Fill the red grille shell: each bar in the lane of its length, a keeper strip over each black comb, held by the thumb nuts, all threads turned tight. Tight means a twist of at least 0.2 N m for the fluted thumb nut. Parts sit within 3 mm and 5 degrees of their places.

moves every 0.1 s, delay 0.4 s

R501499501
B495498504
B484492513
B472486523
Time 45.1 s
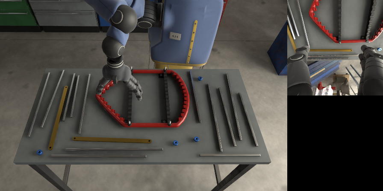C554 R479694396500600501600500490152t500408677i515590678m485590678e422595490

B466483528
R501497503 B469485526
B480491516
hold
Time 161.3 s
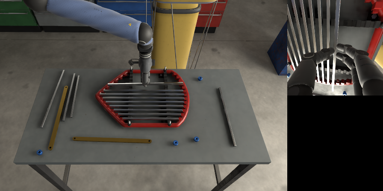C554 R508740450502599487500513599003t500487676i515513678m485513677e407614454

R500499501
hold
hold
hold
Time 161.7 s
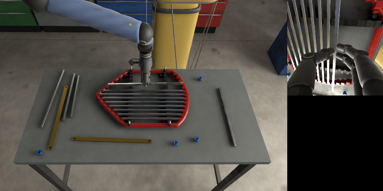C554 R509740450502599486500514599003t500487676i515513678m485513677e407614454

R502503501500501501500
R502508500
R502510500
R501508501500500501500
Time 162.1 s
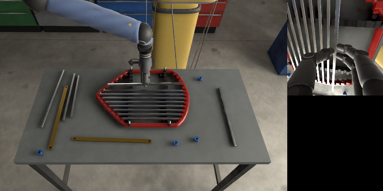C554 R508740450502599486500514599003t500487676i515513678m485513677e407614454

R501505502
R500502501
hold
R499498501
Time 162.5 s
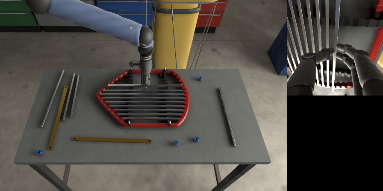C554 R509744449501599486501514599003t500487676i515513678m485513677e408616454

hold
hold
hold
R501499501t500514494i500488495m500488495
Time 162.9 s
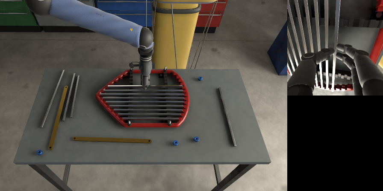C554 R508745449500599486501514599003t500487676i515513678m485513677e408618454

Rt500499500i500499500m500499500
Rt500499500i500501500m500501500
Rt500498500i500503500m500502500
hold
Rm500501499
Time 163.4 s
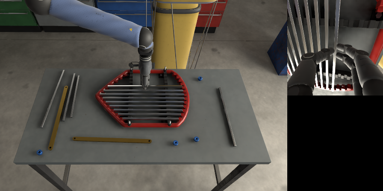C554 R508745449500599486501514599004t500486676i515513678m485513678e408617454

Rt500499500
Rm500500499
Rt500498500m500499500
hold
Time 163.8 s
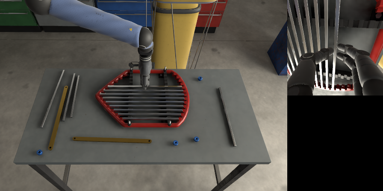C554 R508745450500599486501514599008t500485676i515516678m485516678e408617454

Rm500500501
hold
R501498501
R501496501
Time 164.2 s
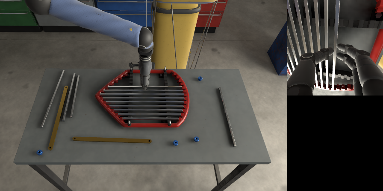C554 R508745450500599486501514599009t500484676i515516678m485516677e408617454

R501493502
R501490502
R494487501500503500500
R481487499501508500500m500501500
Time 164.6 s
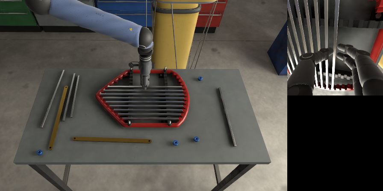C554 R508745450500599486501514599010t500483676i515516678m485516678e408617454

R467489498501513500500t500499501e471483528
R457493497501516500500e465483537
R451496495501518500500e463486544
R449499495502519500500e464488546
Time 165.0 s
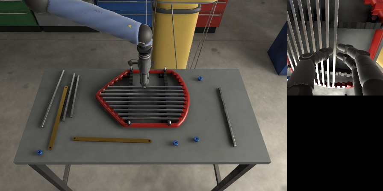C554 R506741450500599486504514599010t500483676i515516678m485516678e406615455

R450499495502519500500e468487544
R451498496502519500500e470487544
R450498495501519500500e472488545
R450498495501519499500e475488545
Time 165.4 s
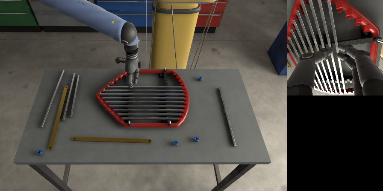C554 R487739448497599489527512595012t500482677i515516678m485517678e393609468

R449498495501519499500e479488542
R449498495501519499500
R450499496501519500500
R450499495501519500500
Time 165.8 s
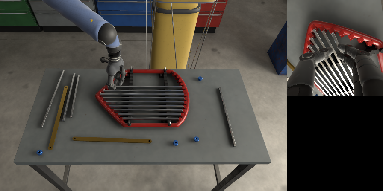C554 R465739445495600492553509584012t500482677i515516678m485517678e381604486

R450498495501519499500
R449498496501519499500
R449498496500519499500e493493526
R450499496500519499500e494492522
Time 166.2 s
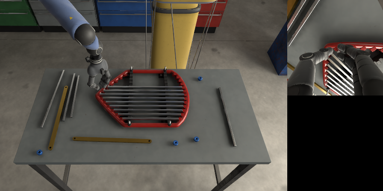C554 R443739443495600496574507567012t500482677i515516678m485517678e374599502

R450498495500519499500
R450498495500519499500
R450498496500519499500
R449498496500519499500
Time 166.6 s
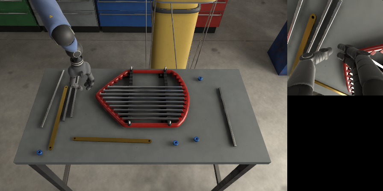C554 R422739441497600498590504543012t500482677i515516678m485517678e370597515

R451500496500518499500
R453502496500517500500
R462506497500514500500
R476511498500510500500
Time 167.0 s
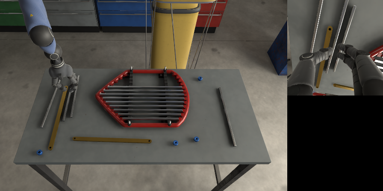C554 R400739438499600500599501517012t500482677i515516678m485517678e368595523

R489511499
R497505500499502501500
hold
hold
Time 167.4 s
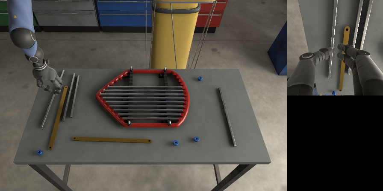C554 R382742436500600500600500494012t500482677i515516678m485517678e367595526

hold
hold
R501508501501499500500t500498500i500502500m500502500
R501516501e503503485
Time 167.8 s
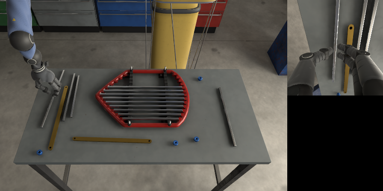C554 R380744436500600500600500491012t500482677i515516678m485517678e367596525

R501517500e503503486
R501512500
R501507502
R501503502
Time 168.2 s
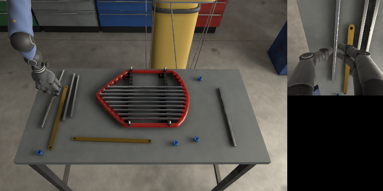C554 R380747436500600501600500492014t500481677i515517678m485518678e367596524

hold
R502500501
hold
hold
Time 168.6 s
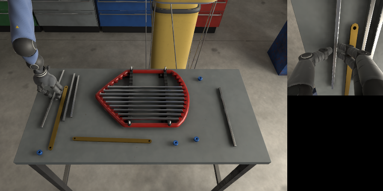C554 R380752436500600501600500492016t500480677i515518678m485519678e368597520

Rt500506500i500495500m500495500
hold
Ri500495500m500495500
Rt500506500i500499500m500495500
Rt500506497i500496498m500496498
